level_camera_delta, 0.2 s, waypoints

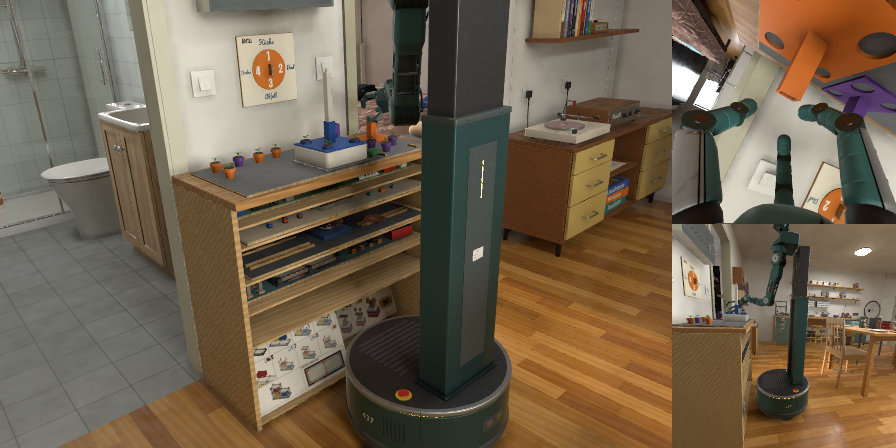R 114 367 2110, -56 47 68, -77 0 -64, 50, tips 0 -44 152, 24 14 153, -24 14 152. Base. Camera 1307, -2 37 93, 100 4 0

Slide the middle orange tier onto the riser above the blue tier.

R499516499t500500500i500500500m500500500 B500500500
